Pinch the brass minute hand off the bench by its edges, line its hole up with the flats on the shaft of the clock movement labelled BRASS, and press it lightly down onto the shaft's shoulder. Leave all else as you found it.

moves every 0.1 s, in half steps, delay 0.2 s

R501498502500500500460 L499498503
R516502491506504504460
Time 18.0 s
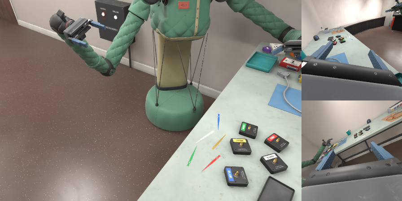C538 R443592471584507446447531421110e427686573 L649611468419507442448536577110e735645612

R541508470517508508460
R567514450530514513460 L501496502
R584520433539522518460e453454473
R592522427541526523460e447440456
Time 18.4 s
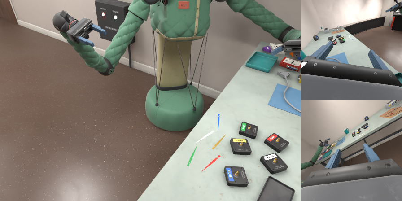C538 R451594465580518443441538428047e422683572 L648611468419507442448536577110e735645612

R596522426545530526472e445424437 L501498502
R589522431543534527500e452414423
R583520436538536526500e468414411
R579520438537536527500e489416398
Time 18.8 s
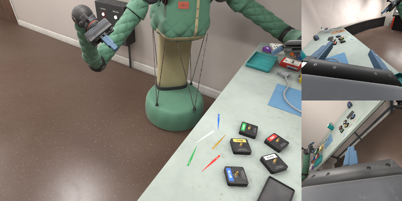C538 R470600449562549439422544456000e412668560 L649611467419507442448536577110e735645612

R573518443533534524500e519428388
R571516444530534523500e557452379
R576514441529536524500e579460374
R584514438529538524500e592458375
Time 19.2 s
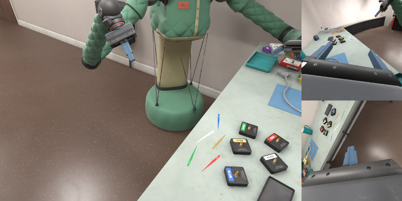C538 R487605436535574443407535488000e415654538 L648611467419507442448536577110e735645612

R586512437525538522500
R586512437522538519500
R591512434518534510500e569436411
R596512432511526495500e534416430
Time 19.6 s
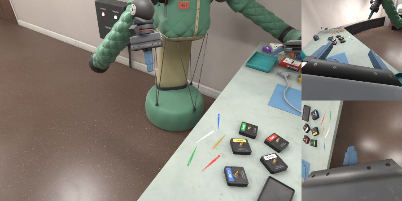C538 R503608424511587451404521516000e429647519 L649611467419507442448536577110e735645612

R596512430505520487500e520410443
R598516431503518483513e526414446
R598520431503518483500e551438448
R599524428505520482500e585474450
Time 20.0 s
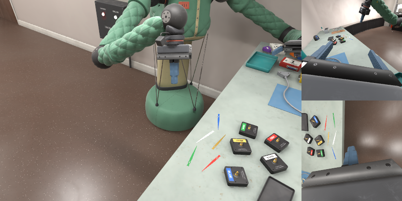C538 R524612409503590457409520536000e440631503 L649611468419507442448536577110e735645613

R598532431512522483500e615498452
R597540434520526486500
R588546442524522491500 L499496503
R581548450527514497500
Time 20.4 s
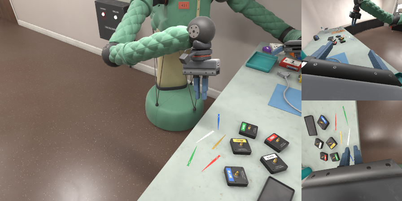C538 R545618394506593464419526552013e455622493 L649611467419507442448536577110e735645612

R563542460523508498500
R548532470517504499500 L497496503
R526520484509502500500
R509506496
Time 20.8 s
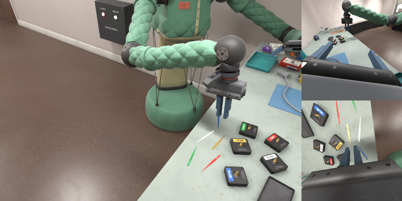C538 R562629383505598482425515564013e483617485 L649611467419507442448536577110e735645612

L496496502
R496498502
hold
hold
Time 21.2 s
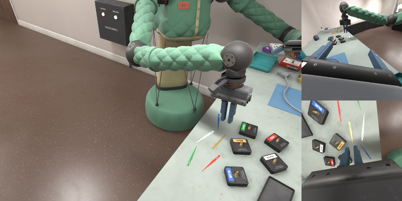C538 R563630382504598483425514565013e485616484 L649611468419507442448536577110e735645613

R498496501 L499496503
R496496502
R495496502
hold
hold
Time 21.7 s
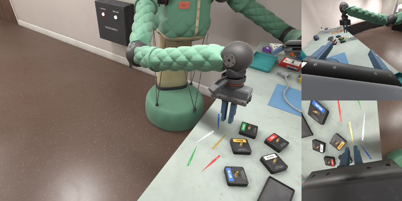C538 R563630382504598483425514565013e485616484 L649611468419507442448536577110e735645613

R499496503
R498500501502500499500
R491516491507500501500
R485536481513500500500
R479548474516500501500
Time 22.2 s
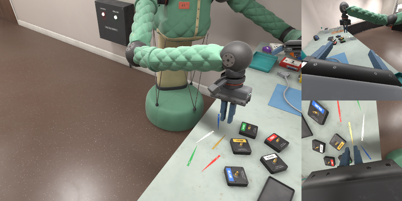C538 R563630382505599484425514565013e485616484 L649611468419507442448536577110e735645613

R477548473519500502500
R480542476517500503500
R484536479514500502500
R489528490
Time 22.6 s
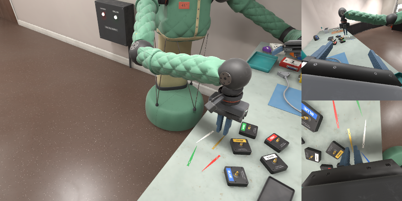C538 R560640377503600495425505566013e491614483 L649611468419507442448536577110e735645613

R495516498
R496506502 L496496502
R499502503
R499502503
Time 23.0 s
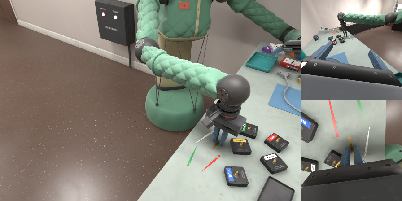C538 R558647374502600502425500566013e495612482 L649611468419507442448536577110e735644613

hold
hold
R497498503
hold
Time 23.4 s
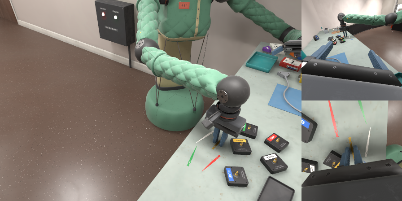C538 R558647373502600502425500566013e495612482 L649611468419507442448536577110e735645613

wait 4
R499498503
hold
hold
R499498503500500500495
hold
hold
hold
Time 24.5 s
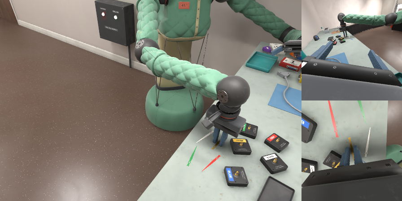C538 R558647374502600502425500566013e496612482 L649611468419507442448536577110e735645612

hold
hold
R497494503
R497490503
R499482503
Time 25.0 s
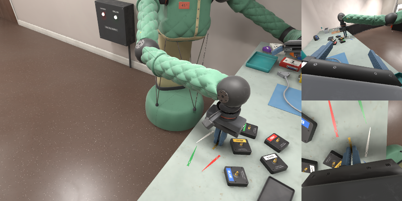C538 R558647374502600502425500566006e496612482 L649611468419507442448536577110e735645612

R499476503
R499468503
R496464502
R497464503
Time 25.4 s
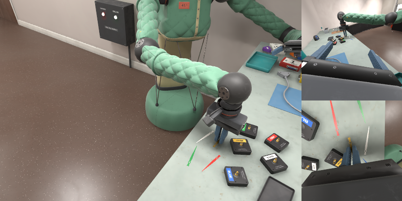C538 R558643374502600502425500566006e495610482 L649611468419507442448536577110e735645612

R497468503e529484496
R499480503
R499492503
hold
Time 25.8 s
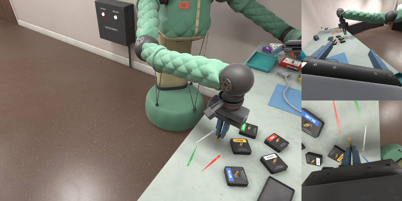C538 R558637374502600502425500566006e496608481 L649611468419507442448536577110e735644613

hold
R502496504500504500500
R515494504500518500500
R529492506500536500500
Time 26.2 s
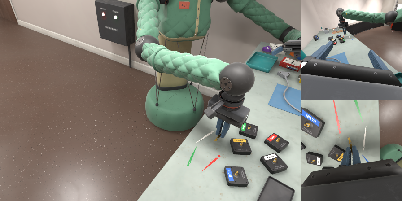C538 R558637374502600502426500567006e496608481 L649611468419507442448536577110e735644613

R542490510500548500500
R542492510500552500500
R544494509499554498500
R544496509499554498500
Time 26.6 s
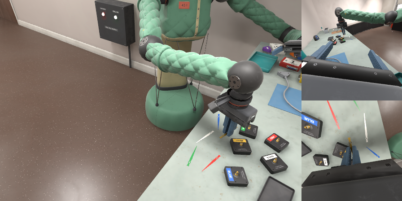C538 R565636375502600501446500584006e500608481 L649611468419507442448536577110e735644613

R544498509500552500500
R542500510500550500500
R535500508500544500500
R527502507500534500500
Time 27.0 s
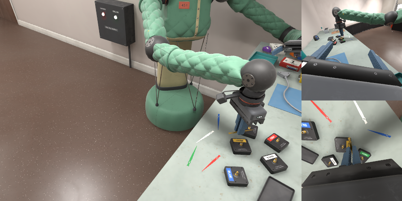C538 R574636376503600500483500598006e508609482 L649611468419507442448536577110e735644612

R516506506500518500500
R507510506
R502506504
hold
